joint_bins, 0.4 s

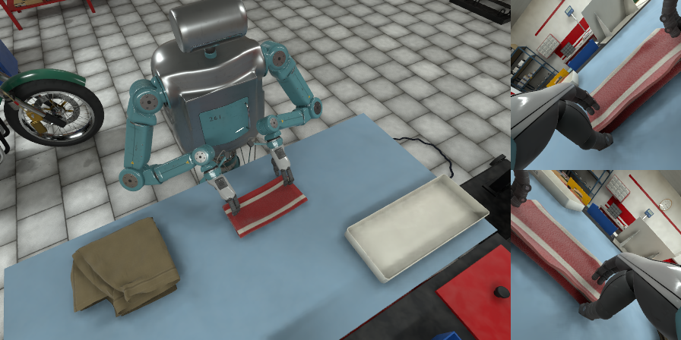R joints 24 34 -56 137 -8 -89 57, 395 -113 29, 18 2 -98, 98 9 18, 52, tips 15 14 124, 21 80 125, 4 81 126. L joints 26 33 -62 139 -13 -98 66, 379 119 30, 17 1 -99, -98 -3 -17, 52, tips 15 -13 124, 21 -80 125, 4 -80 125. Torso joints 271. Base. Camera 904 -256 956, -53 26 -81, 47 88 -2

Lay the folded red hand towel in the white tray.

125 129 127 124 125 134 130 139 128 128 128 128 128 128 128 128 128 125 128 127 123 124 132 131 138 128 128 128 128 128 128 128 128 128 128 128 128 128
